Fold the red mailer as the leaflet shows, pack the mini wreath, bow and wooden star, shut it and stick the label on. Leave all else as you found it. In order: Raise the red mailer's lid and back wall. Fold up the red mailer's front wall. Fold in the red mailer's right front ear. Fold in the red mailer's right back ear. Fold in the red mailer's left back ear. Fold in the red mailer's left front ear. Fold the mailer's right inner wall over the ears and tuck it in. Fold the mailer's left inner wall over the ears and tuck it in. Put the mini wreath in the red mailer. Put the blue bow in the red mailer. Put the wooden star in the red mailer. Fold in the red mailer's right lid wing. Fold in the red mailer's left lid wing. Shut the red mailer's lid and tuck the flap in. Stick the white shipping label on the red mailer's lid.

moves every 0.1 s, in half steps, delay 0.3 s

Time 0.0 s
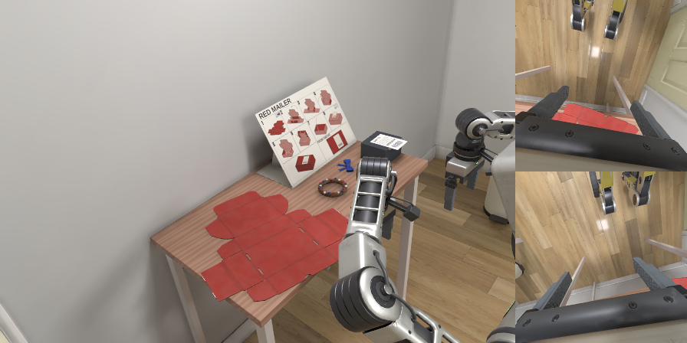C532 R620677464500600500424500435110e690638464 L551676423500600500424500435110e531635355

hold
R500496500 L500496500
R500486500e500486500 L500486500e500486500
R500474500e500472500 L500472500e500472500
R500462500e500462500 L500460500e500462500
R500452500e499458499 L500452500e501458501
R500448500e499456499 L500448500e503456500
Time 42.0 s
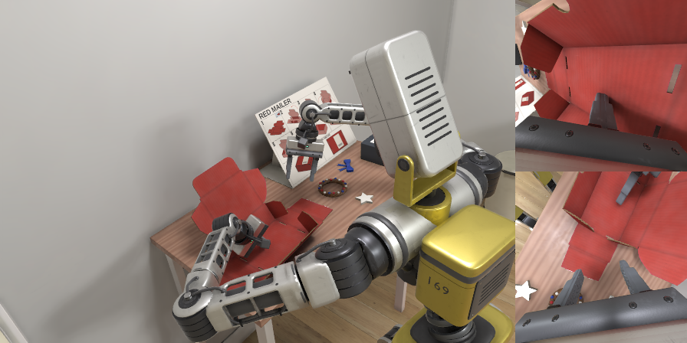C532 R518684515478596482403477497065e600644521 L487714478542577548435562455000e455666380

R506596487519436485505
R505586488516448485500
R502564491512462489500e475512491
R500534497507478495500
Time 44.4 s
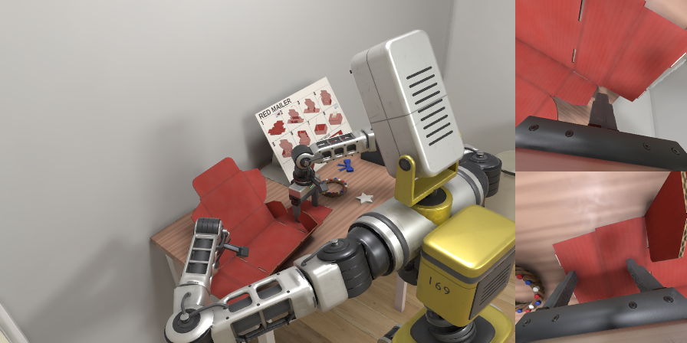C532 R521715511500600500434500425088e592653518 L448705454483589542451529418000e458654359

L564508482483506471500
L572512459480506460500
L577528462479508454500e501494493
L572522476484506458500e500498497
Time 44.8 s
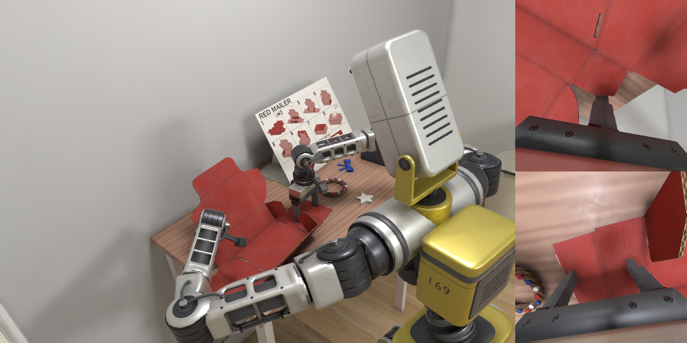C532 R521715511500600500434500425088e592653518 L445705467476586546449530419000e455658370

L572508486487504467500e499500504
L564496512490506478500e494504530
L549488539492508488500
L527498557496512496500
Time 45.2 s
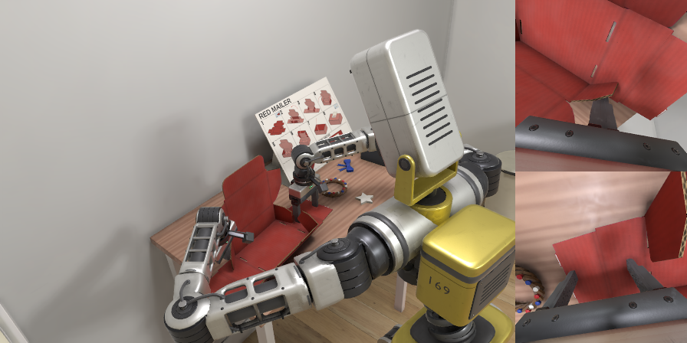C532 R521715511500600500434500425088e592653518 L460707459504594535455533417000e456657368

L509510562500514500500
L499528558502514504500
L495532547503516506500
L497508506500516506500
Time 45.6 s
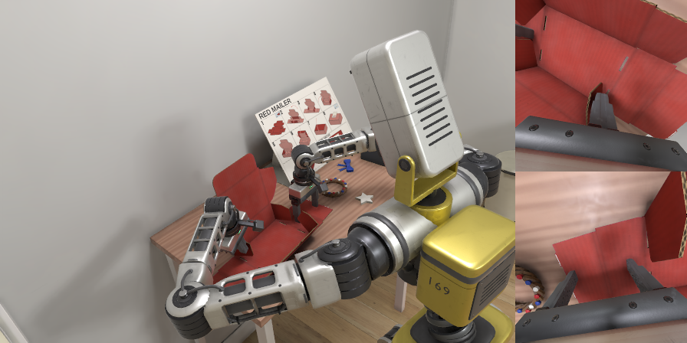C532 R521715511500600500434500425088e592654518 L471705465516594530454534418000e454658378

L498480463499514507500
L491478438496512507500
L481494432492506503500
L470506422487470491500
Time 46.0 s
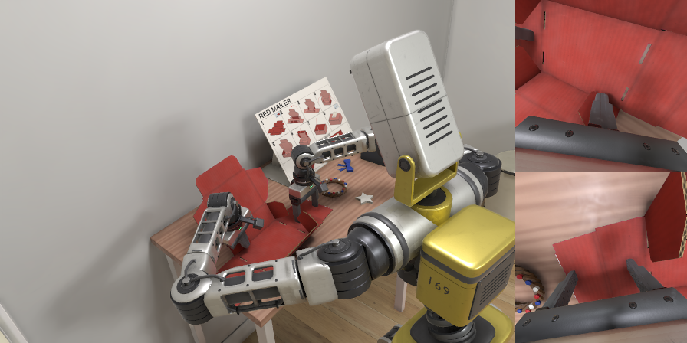C532 R521715511500600500434500425088e592654518 L472709473516595529444532424000e454661386

L469510412484432482500
L484510410482412478500
L504512415480410477500
L521514417482410475500
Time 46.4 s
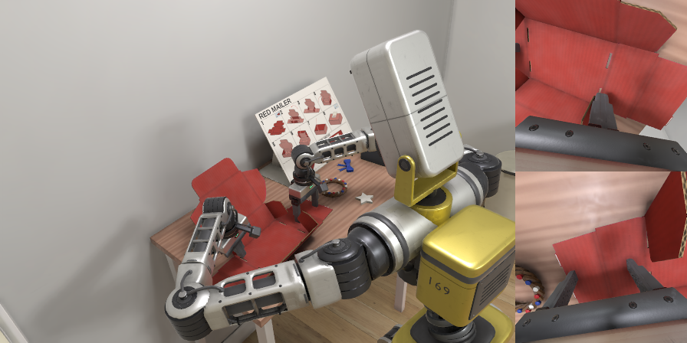C532 R521715511500600500434500425088e592654518 L469706458514596524446528421000e455657373

L533516422482410475500
L550516429482408478500
L569516444483412480500
L584516484486428482500
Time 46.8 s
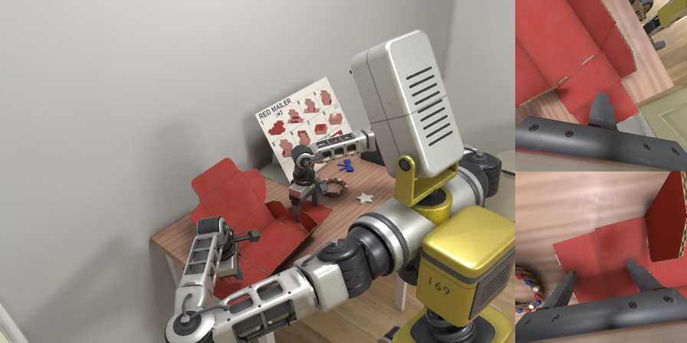C532 R521715511500600500434500425088e592654518 L469708438515597521511520403000e460652355

L581516527489448488500
L525512547494472492500
L463504550
L439496556e481512542
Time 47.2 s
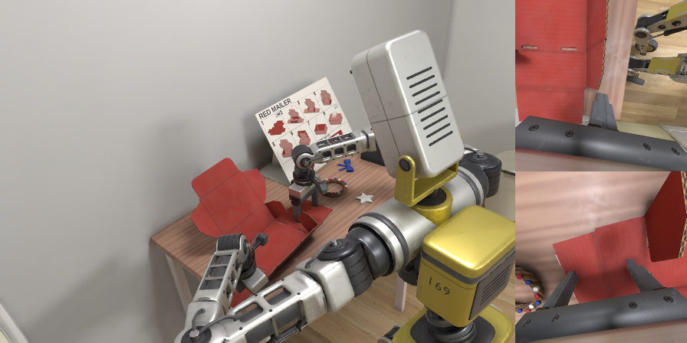C532 R521715511500600500434500425088e592654518 L484711427516597520567504426000e465648345

L448492564500500500500e479510554
L470480572e478516566
L493472574e480518573
L519476566e484512572
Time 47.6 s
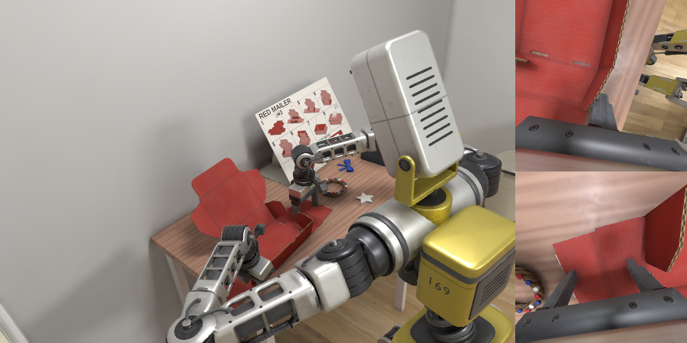C532 R521715511500600500434500425088e592654518 L483712435517597520576500435000e459653356

L537486552
L546500533
L545514519
L542528511
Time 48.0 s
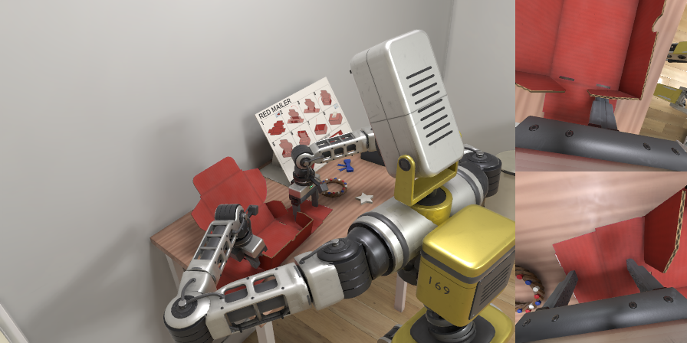C532 R521715511500600500434500425088e592653518 L480706451517597520576500435000e455656370

L533530505
L497504503
L459478498
L435480485
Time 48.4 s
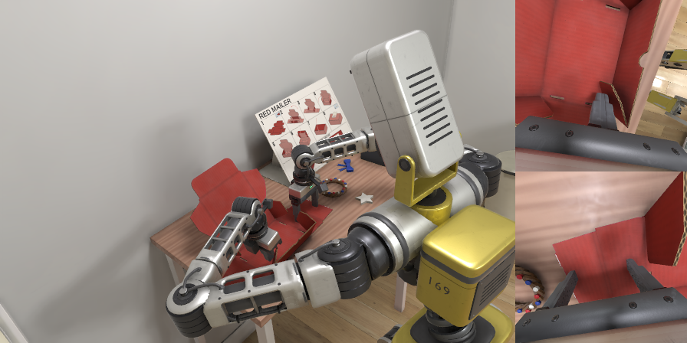C532 R521715511500600500434500425088e592654518 L489707455516597520576501435000e454659378

L433490472496500502531
L433468469485500511500
L438436479474500520540
L457428515471500517540
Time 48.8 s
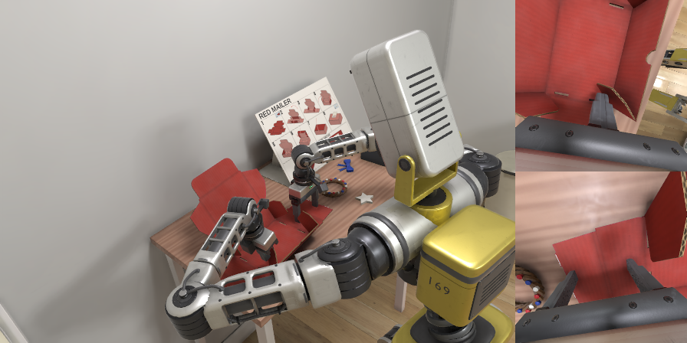C532 R521715511500600500434500425088e592654518 L485706454516597520576501435000e454657374

L474440549472500510540
L485476556477500501540
L488512543483500495500
L491520522
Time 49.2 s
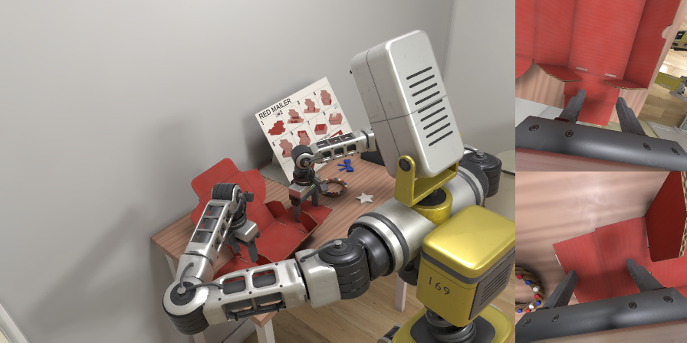C532 R521715511500600500434500425088e592654518 L473695450507600506576499435070e454653378

L496510510
hold
hold
hold
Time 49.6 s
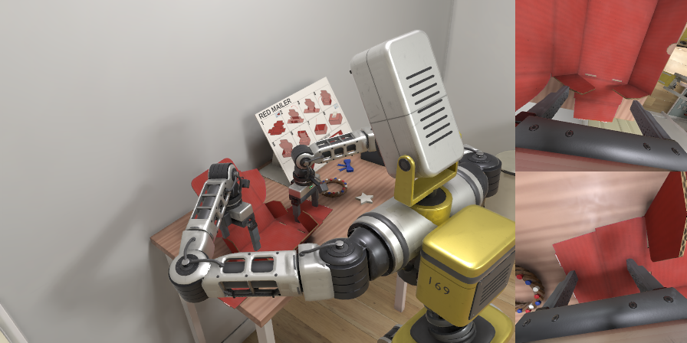C532 R521715511500600500434500425088e592653518 L471693459508599493576490436110e454653393

hold
L494504503
L492506506
hold
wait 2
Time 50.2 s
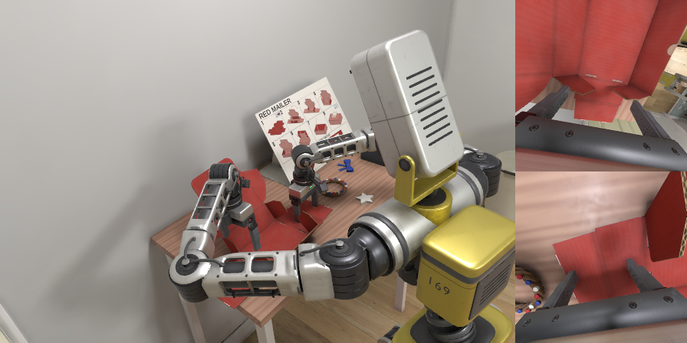C532 R521715511500600500434500425088e592654518 L471693459507600494576490436110e454653393

L493518510493498493500
L491530516489496488500
L500524506
L515516489496500496500e498498490
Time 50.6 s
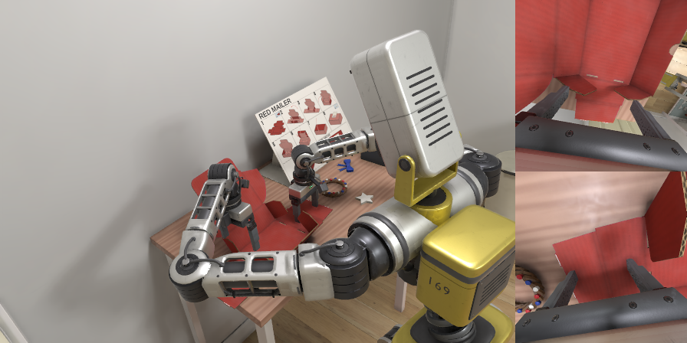C532 R521715511500600500434500425088e592654518 L470693459507600494576490436110e454653394

L524518479
L529520477493502493500
L527524476
L523528480497500497500
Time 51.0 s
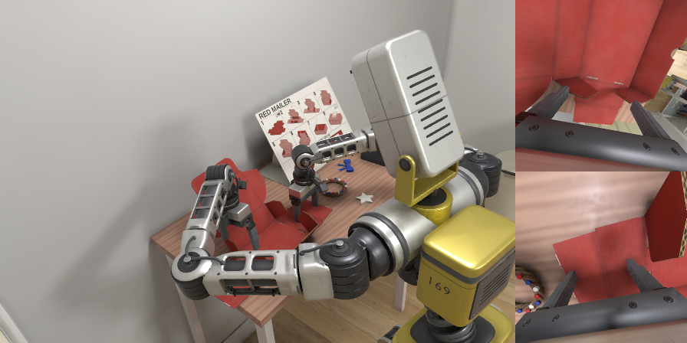C532 R521715511500600500434500425088e592654518 L470695460511599491577486438110e454654395

L514532488505500507500
R497530503 L504532496512500514482
R497508503 L497530503
R499486504 L493530510499502499461
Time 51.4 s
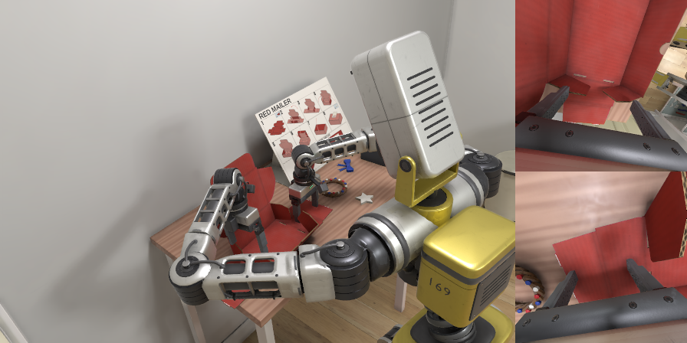C532 R521715511500600500434500425088e592654518 L476696455510599491577486438110e454654392

R506480514496498502500 L492536512500502500500
R514486521496500504503 L494536513506502505500
R515504525494500503500
R512514522
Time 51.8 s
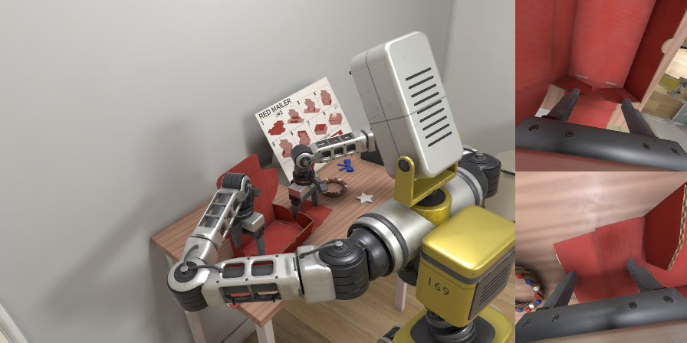C532 R521714511500600500434500425088e592653518 L476699456503600497578495437068e453655389

R506512514499500501500 L500536503
hold
hold
R497502503499500499500
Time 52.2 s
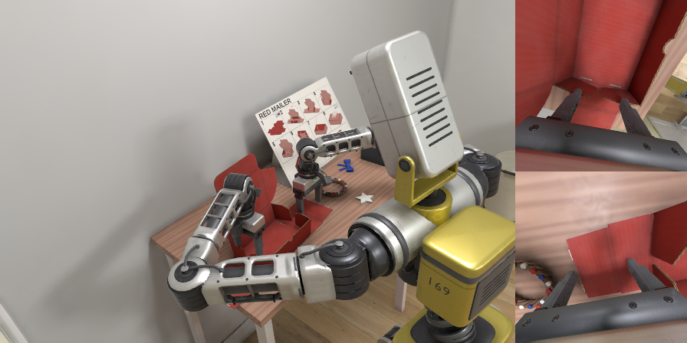C532 R524713516498600497435496424091e597653520 L475699457499600501578501437068e453655389

hold
hold
R496504502
hold
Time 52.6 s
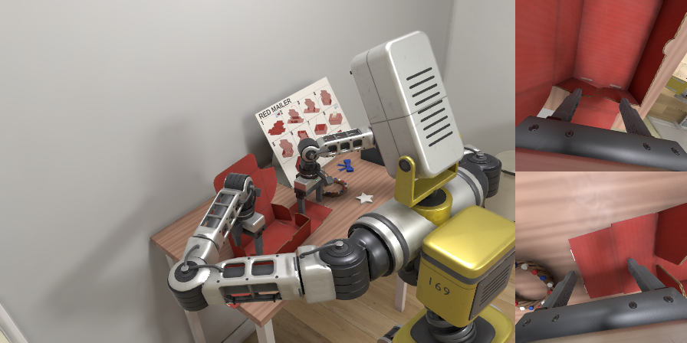C532 R525713516497600497435496424091e598654520 L475699457499600501578502437068e453655389

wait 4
R494504503
hold
hold
R497504503
hold
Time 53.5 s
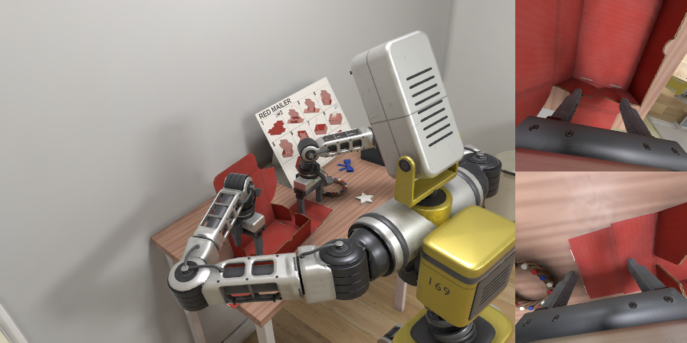C532 R524713516497600497435496424091e597654520 L475699457499600501578502437068e453655389

R497508503 L500536500497500494495
R497518503500498500500
R496520499 L500534500496502496496
R491512495
R488510492 L500532500
R485508489
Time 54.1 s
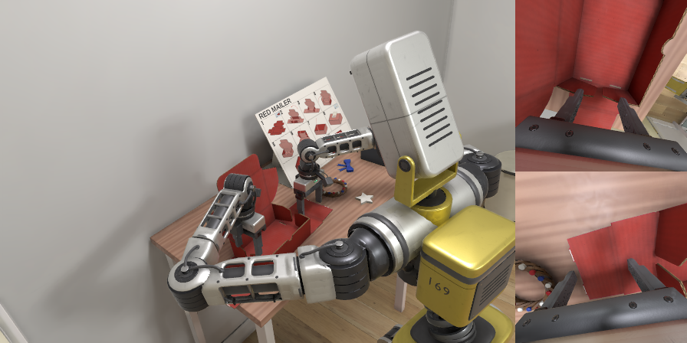C532 R524715516497600497435496424091e597654520 L475699457499600501578502437062e453655389

R485502489
R490494491
R490478493494500503500
R488462489492500506500
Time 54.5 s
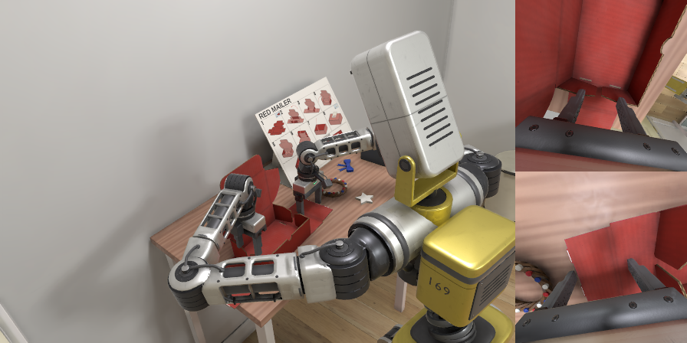C532 R524715515498600498435497424091e596654520 L476699457499600500578501437056e454655389

R481454483489500509500
R475452474488498511500
R467456465488498511500
R459462455488498511500
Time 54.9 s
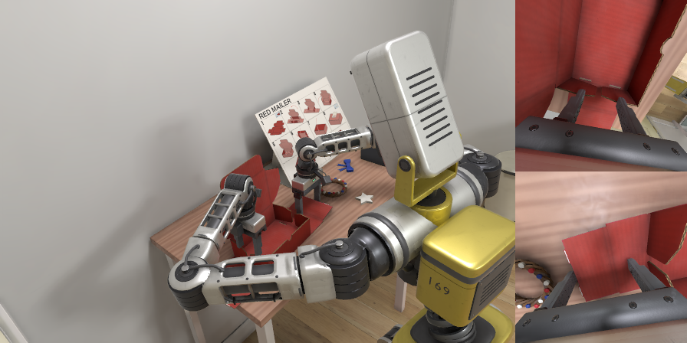C532 R523711515496600496435495424091e596653520 L476699457499600500578501437056e454655389

R471482469492498506500
R500508503499498499500
R532524542508500491460
R556524569518500486460 L499532499497500497500
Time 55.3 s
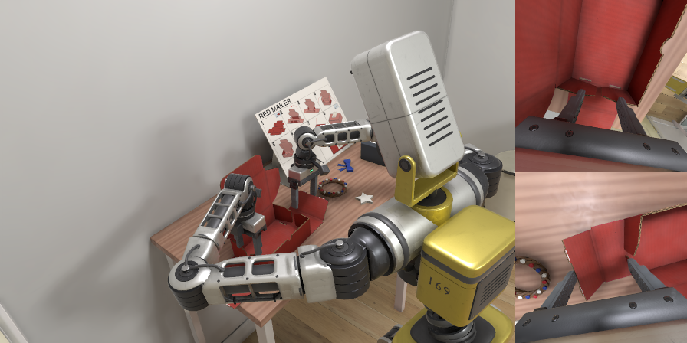C532 R518700509491599490435487425091e595649519 L476699457499600500578501437056e454655389

R561518576519500490460
R552522565511500497460
R534528546504500501460
R515538525503500503488
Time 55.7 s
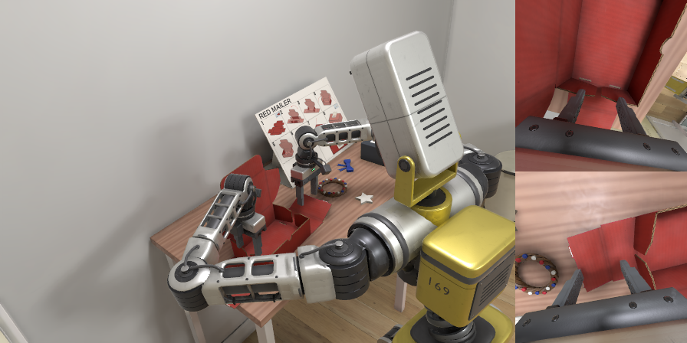C532 R524702516497600497435495424051e598649520 L476699457499600500578501437056e453655389

R505532510
R500518503
hold
R496502502500500500500
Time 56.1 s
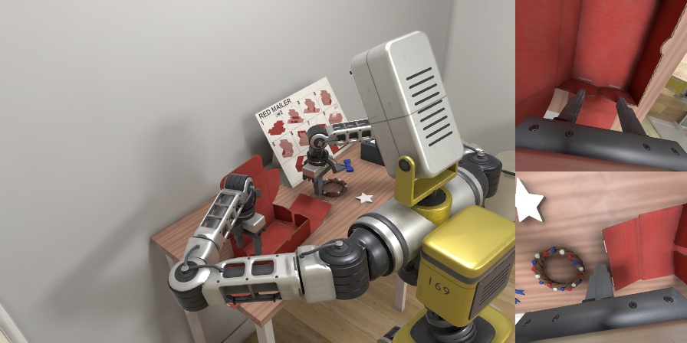C532 R533708526496600503435500424000e606650522 L476699457499600500578501437056e453655389

hold
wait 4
R494516500499500499500
R494528497497500497500
R490524493494500500500
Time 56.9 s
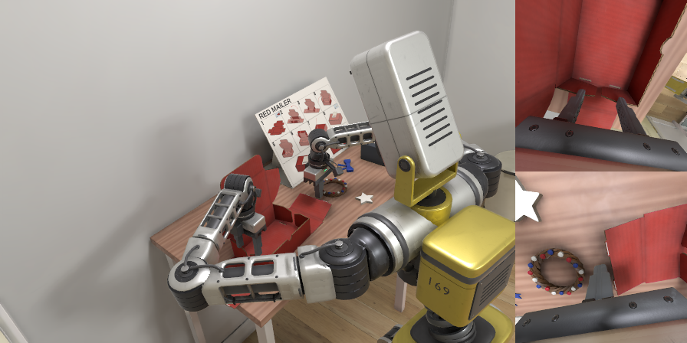C532 R533710526496600504435500424000e607651522 L476699457499600500578501437056e453655389

R484506488493500505500
R481490483493500505500
R479478478493500505500
R467474468495500506500
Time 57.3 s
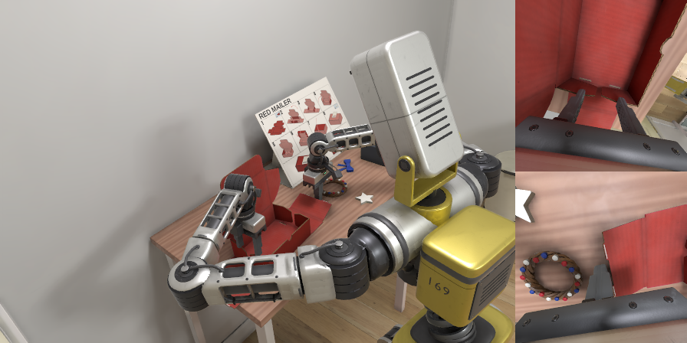C532 R532713525496600502435499424000e605653522 L476699457499600500578501437056e453655389

R455476457496500507500
R449468454499500510500e473484494
R454456461505500512500e481474497
R453446466509502517500
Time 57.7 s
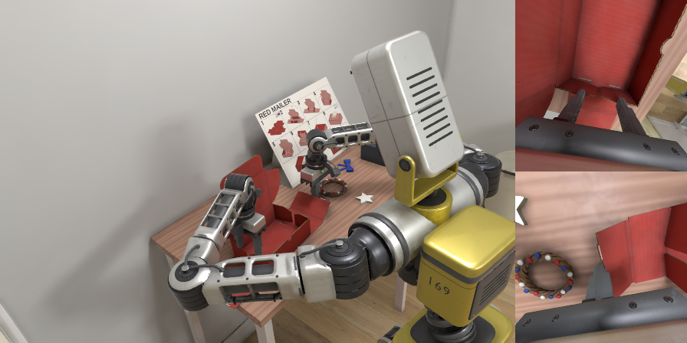C532 R529708522493600498435494424000e604652522 L476699457499600500578501437056e454655389

R451452461512502516520
R451458464514502518500
R459470468514502521540 L497532500
R465484474511502521524
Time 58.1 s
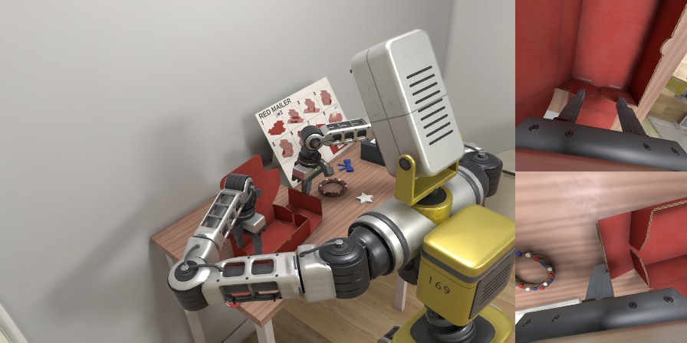C532 R521700513485599500436490424000e599647521 L476699457499600501578501437056e454654389

R468494479510504522522
R467508483507504525500
R467522483504504525500
R465530482503504527500
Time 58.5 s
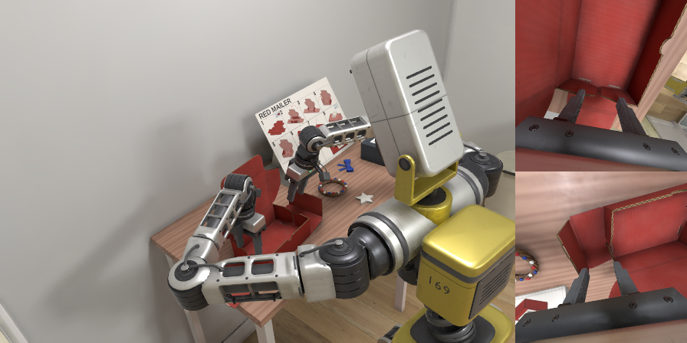C532 R511692505470595511436488424044e596644520 L476699457500600500578500437056e454654389

R465532479504504525491
R466532481512504516500
R469530483519504506490
R481534494524502500500
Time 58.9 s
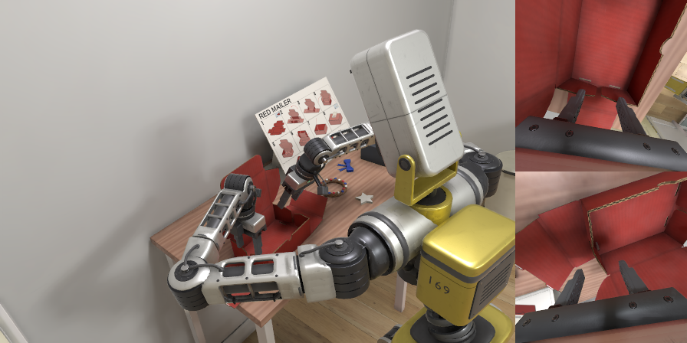C532 R505694501455588516436481425062e596648520 L476699457499600500578501437056e454654389

R495546509527502494492
R501560520525502490500
R494506503499500499500 L494504503499500499500
hold
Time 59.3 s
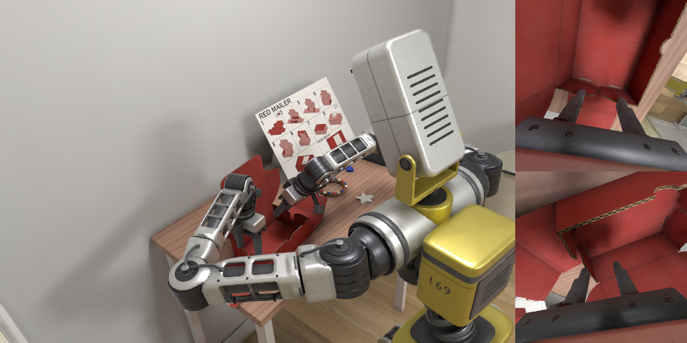C532 R500699496446580528436484425043e590651518 L476699457499600500578501437056e454654389

hold
hold
hold
hold
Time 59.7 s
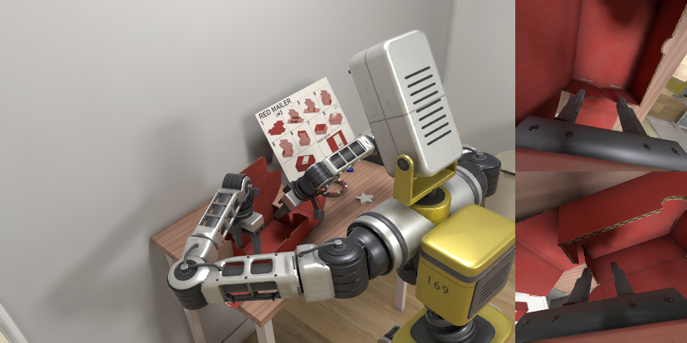C532 R499700496448579532436489424035e589651517 L475700458500600500578499437057e453655390

hold
R500484503
R505464507496498499483
R528452528478494488500
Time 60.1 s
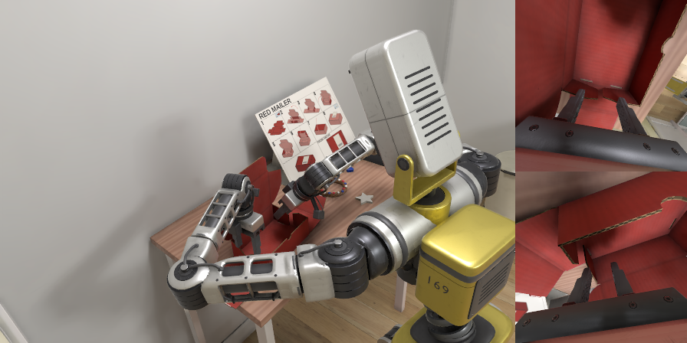C532 R499700496448579532436488424035e589651517 L475700458500600500578500437057e454654390

R554454551459490479486
R567464569452488481500
R572478573455488484500
R572496576460488485500 L503510500
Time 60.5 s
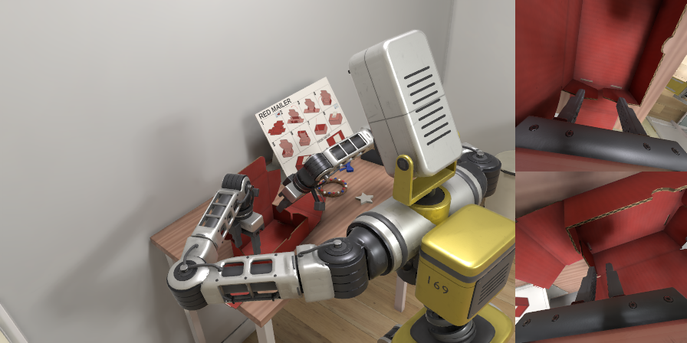C532 R502694498450583526437486424018e593647519 L475700458500600500578500437057e454654390

R570510574464488489492 L501514499
R566534570466490490500 L501522499
R554556559470490492500 L501528499500500500500
R529582531477492496500
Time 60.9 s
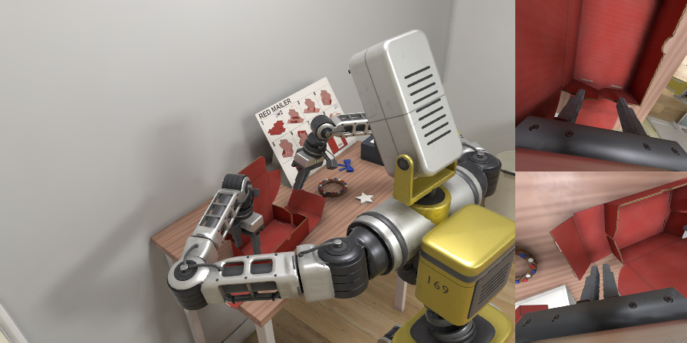C532 R517689514460592493441469426008e610647523 L475700458500600500578500437057e454654390

R504598504484494499500
R486586485492498500500
R479560478
R484530485
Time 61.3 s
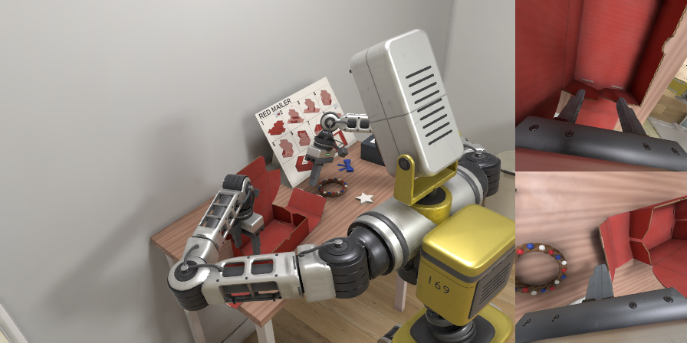C532 R528700526466589470444455430000e616656523 L474700458499600501578501437057e454655389

hold
hold
hold
R499502501499500499500
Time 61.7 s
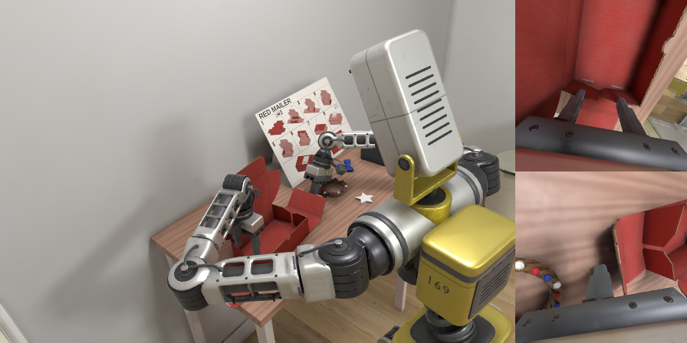C532 R525713522466588466445452432000e613663522 L474700458499600501578501437057e454655389

R496502499 L503526500499500499505
R485500487 L503522500
R475500477497498500500 L501520499499500499505
R473500473496498502500 L501518499
R476498476497500503500 L501522499
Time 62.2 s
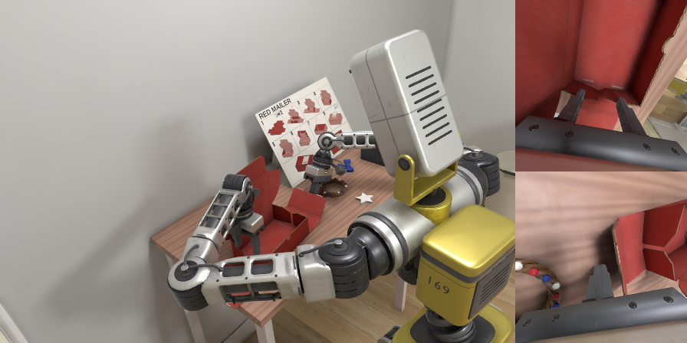C532 R525713522466588466444452432000e613663522 L474700458499600501578501437061e454655390

R479484478 L501526499
R479472481500502503500 L501532499
R487476488
hold
